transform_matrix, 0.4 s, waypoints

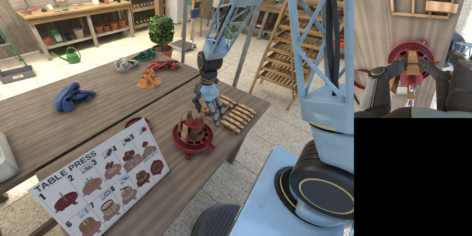R 519 -209 179, -3 -3 -100, -100 4 3, 23, tips 0 -24 176, 30 96 176, 0 22 178, -30 102 173. Camera 219 372 744, 46 -55 -70, -76 -65 2
matrix: -0.044 -0.999 -0.030 0.519 -0.998 0.045 -0.034 -0.209 0.035 0.029 -0.999 0.179; gripper: 0.023; thumb: 0.000 -0.024 0.176; index: 0.030 0.096 0.176; middle: 0.000 0.022 0.178; ring: -0.030 0.102 0.173

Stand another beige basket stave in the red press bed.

matrix: -0.044 -0.999 -0.029 0.520 -0.998 0.045 -0.041 -0.208 0.042 0.027 -0.999 0.175; gripper: 0.008; thumb: 0.000 -0.019 0.174; index: 0.030 0.095 0.176; middle: 0.000 0.013 0.175; ring: -0.030 0.097 0.175
